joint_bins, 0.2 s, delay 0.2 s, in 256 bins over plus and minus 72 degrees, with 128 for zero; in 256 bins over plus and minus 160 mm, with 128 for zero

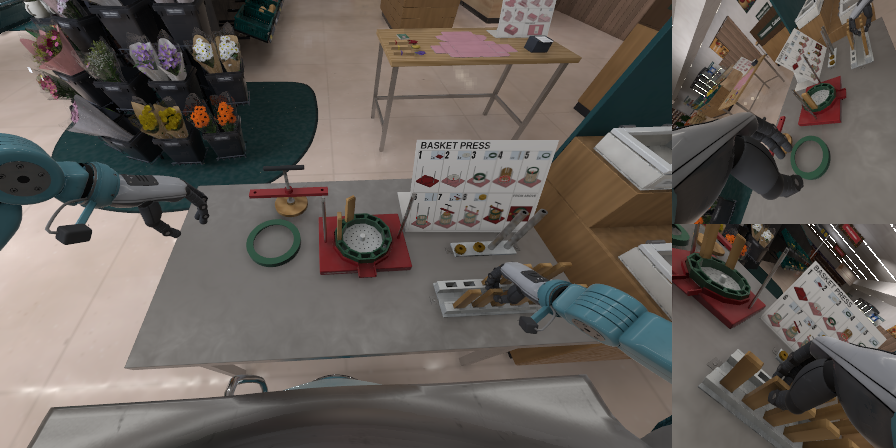R joints -40 62 7 122 23 -38 43, 318 -400 126, 4 0 -100, 100 -1 4, 12, tips 16 33 125, 24 60 126, 6 60 125. L joints 27 58 -15 121 74 -77 -7, 416 271 312, 0 0 -100, -70 71 0, 35, tips 15 -22 124, 24 -72 125, 7 -72 125. Torso joints 407. Base. Head -3 53. Camera 112 -4 696, 60 -3 -80, -5 -100 0

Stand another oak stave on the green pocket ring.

128 128 128 128 128 128 128 0 129 132 126 128 128 127 128 128 127 128 128 128 128 128 128 128 94 128 128 128 128 128 128 128 128 128 128 128 128 128 128 128
